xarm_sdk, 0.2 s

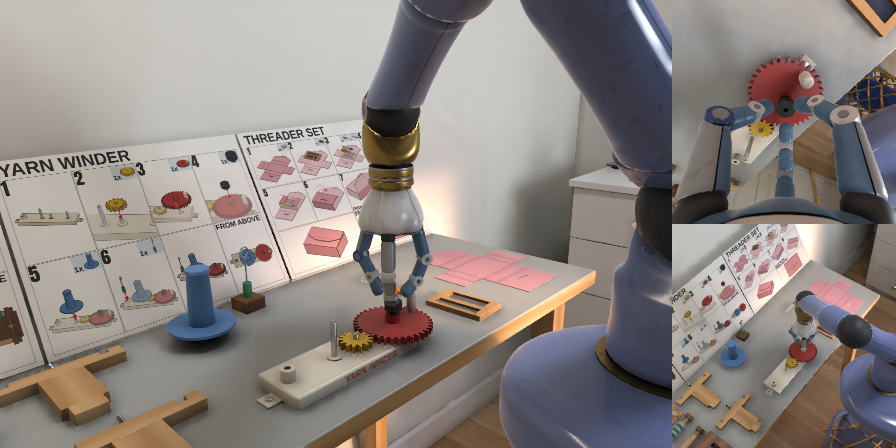R 408 -19 77, 1 -1 -100, -99 17 -1, 28, tips 0 -22 145, 21 10 146, -17 13 146. Base. Camera 80 646 378, 51 -82 -26, -85 -52 -3
arm.set_servo_cartesian([407.7, -19.0, 76.9, -179.6, -0.5, -99.7])
arm.set_gripper_position(167)
arm.move_thumb(0.0, -21.9, 145.5)
arm.move_index(20.5, 9.7, 146.3)
arm.move_middle(-17.1, 12.8, 145.6)
base.move(0.0, 0.0, 0.0)

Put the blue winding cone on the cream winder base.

arm.set_servo_cartesian([427.1, -8.1, 97.3, -179.6, -0.5, -95.2])
arm.set_gripper_position(288)
arm.move_thumb(0.0, -31.8, 146.4)
arm.move_index(28.5, 15.5, 146.7)
arm.move_middle(-26.9, 16.7, 146.4)
base.move(-0.1, 0.0, 0.0)
